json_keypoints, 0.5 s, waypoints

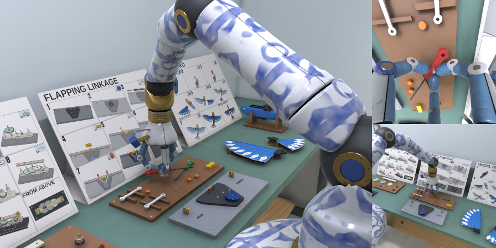R 603 -35 42, 1 0 -100, 95 -31 1, 10, tips 0 -16 132, 10 6 132, -10 6 132. Base. Camera -156 478 485, 74 -59 -32, -62 -79 1
{"arm": {"points": [602.4, -35.9, 162.2, 589.1, -30.9, 42.1, 617.8, -40.1, 42.3], "thumb": [0.0, -16.1, 132.1], "index": [9.6, 6.4, 132.0], "middle": [-9.7, 6.5, 131.9]}, "base": [0.0, 0.0, 0.000]}

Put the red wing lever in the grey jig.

{"arm": {"points": [543.4, -45.7, 171.5, 541.6, -36.7, 51.4, 544.5, -56.5, 51.6], "thumb": [0.0, -14.1, 131.1], "index": [8.7, 3.5, 131.0], "middle": [-9.3, 3.7, 131.5]}, "base": [0.1, 0.0, 0.000]}
